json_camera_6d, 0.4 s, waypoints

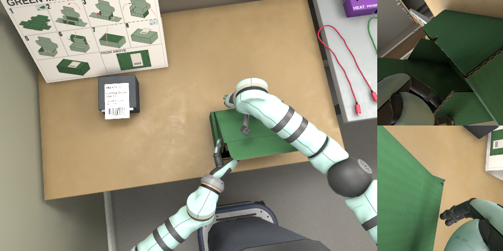R 164 -48 913, 52 25 82, -73 -37 58, 81, tips 12 -10 103, 18 89 104, 3 89 106. L 97 44 870, -18 -92 36, -98 20 2, 0, tips 13 -33 103, 18 -43 104, 3 -46 105. Base. Camera 1810, 0 -20 -98
{"right": {"position": [0.164, -0.048, 0.913], "rotation": [-0.451, 0.893, 0.009, -0.728, -0.373, 0.575], "gripper": 0.081, "thumb": [0.012, -0.010, 0.103], "index": [0.018, 0.089, 0.104], "middle": [0.003, 0.089, 0.106]}, "left": {"position": [0.097, 0.044, 0.870], "rotation": [0.091, 0.348, 0.933, -0.980, 0.197, 0.022], "gripper": 0.000, "thumb": [0.013, -0.033, 0.103], "index": [0.018, -0.043, 0.104], "middle": [0.003, -0.046, 0.105]}, "base": [0.000, 0.000, 0.000]}

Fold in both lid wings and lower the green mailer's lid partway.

{"right": {"position": [0.166, -0.048, 0.913], "rotation": [-0.451, 0.892, 0.009, -0.726, -0.373, 0.577], "gripper": 0.081, "thumb": [0.012, -0.011, 0.103], "index": [0.018, 0.089, 0.105], "middle": [0.003, 0.089, 0.106]}, "left": {"position": [0.097, 0.044, 0.870], "rotation": [0.090, 0.348, 0.933, -0.980, 0.197, 0.021], "gripper": 0.000, "thumb": [0.017, -0.044, 0.099], "index": [0.017, -0.033, 0.100], "middle": [0.003, -0.044, 0.105]}, "base": [0.000, 0.000, 0.000]}
